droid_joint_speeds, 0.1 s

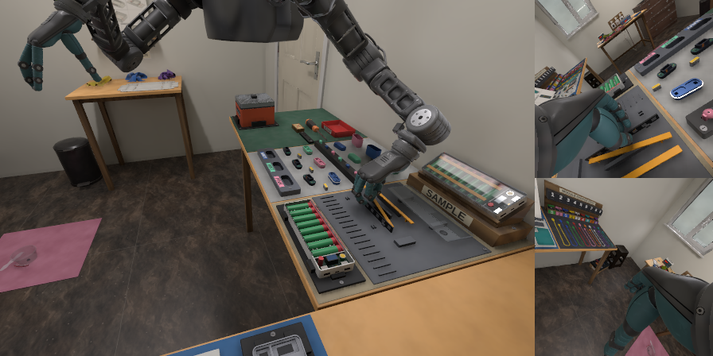R joints 49 18 -50 111 22 -105 54, 529 -36 313, 0 0 -100, 100 0 0, 96, tips 15 -12 123, 21 106 124, 4 106 125, -13 107 122. L joints -52 9 56 104 84 -75 -90, 83 532 27, 0 0 -100, -86 51 0, 10, tips 15 -34 124, 23 -59 125, 6 -59 125, -10 -40 66. Torso joints 456. Base. Camera 659 715 431, -61 -58 -53, -69 73 0

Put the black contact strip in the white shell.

[0.00, 0.00, 0.00, 0.00, 0.00, 0.00, 0.00, 0.00, 0.000, 0.000, 0.000, 0.000, 0.000, 0.000, 0.000, 0.000, 0.000, 0.000, 0.000, 0.000, 0.03, 0.01, -0.03, -0.05, -0.02, 0.02, -0.03, 0.97, -0.002, -0.060, 0.000, 0.000, 0.041, 0.000, 0.000, 0.041, 0.000, 0.000, 0.000, 0.000, 0.000, 0.000, 0.000, 0.00]
